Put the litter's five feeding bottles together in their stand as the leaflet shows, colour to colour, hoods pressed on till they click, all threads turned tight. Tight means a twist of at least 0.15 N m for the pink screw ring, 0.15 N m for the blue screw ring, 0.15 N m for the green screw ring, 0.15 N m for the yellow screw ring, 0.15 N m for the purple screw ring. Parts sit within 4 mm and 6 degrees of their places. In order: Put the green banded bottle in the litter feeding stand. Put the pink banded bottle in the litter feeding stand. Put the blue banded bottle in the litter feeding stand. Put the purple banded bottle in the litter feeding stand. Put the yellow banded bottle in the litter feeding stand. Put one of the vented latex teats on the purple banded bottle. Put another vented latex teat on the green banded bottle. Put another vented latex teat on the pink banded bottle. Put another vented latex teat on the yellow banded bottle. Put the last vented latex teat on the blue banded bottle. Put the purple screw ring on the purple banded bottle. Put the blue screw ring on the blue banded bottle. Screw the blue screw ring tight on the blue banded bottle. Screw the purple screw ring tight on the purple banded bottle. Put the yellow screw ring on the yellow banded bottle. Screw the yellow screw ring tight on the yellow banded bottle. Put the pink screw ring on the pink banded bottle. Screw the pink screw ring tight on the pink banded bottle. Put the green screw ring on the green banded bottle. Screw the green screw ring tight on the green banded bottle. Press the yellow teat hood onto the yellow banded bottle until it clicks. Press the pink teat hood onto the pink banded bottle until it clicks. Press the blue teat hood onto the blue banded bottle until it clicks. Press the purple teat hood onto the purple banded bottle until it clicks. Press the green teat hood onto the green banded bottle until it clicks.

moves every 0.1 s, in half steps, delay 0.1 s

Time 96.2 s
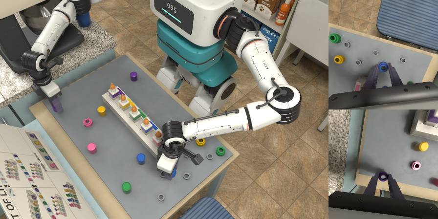C555 R393737420499600500574501433034e416661492 L504736352500600499463499407034e577652363

R578436524501464497500 L481406534502466499500e493466504
R586442525501464497500 L476414543502464499500e486470503
R587444524501464497500 L470426557502464499500e477466502
R588446526501464497500 L463446569502464499500e463464502
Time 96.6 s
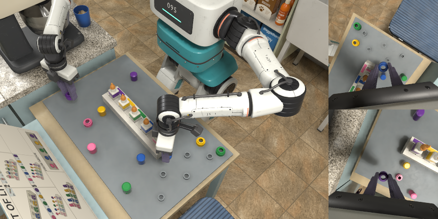C555 R411724425499600499589501455034e412653501 L499717362500600500489500401034e574644364

R590448525501464497500 L455470580502466499500
R592456524502464499500 L451488586500466500500
R597468526504466498500e504474500 L450496589500464500500
R600484527503466496500 L453504590501464502500
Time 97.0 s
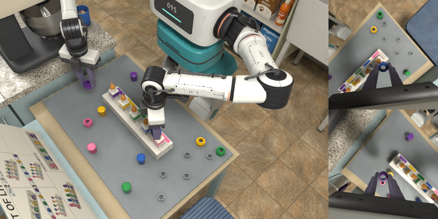C555 R431714431499600500598501480034e412647504 L489713380500600499515499401034e562638365

R600502527501464497500 L454514587503464501500
R577526520502470499500 L463530565503470501500e442494508
R538550510502484499500 L482548531501484502500e466506503
R512550503501494497500 L495548507501494502500
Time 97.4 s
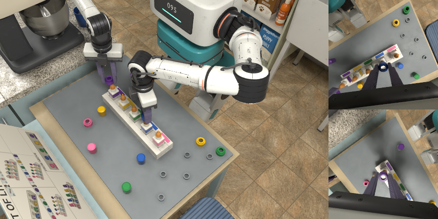C555 R447719435499600501600501501034e412649501 L482719394500600499535499406034e550637366

R502530499499498498500 L500530500
R500512500 L500510500
L502502499
R500500500
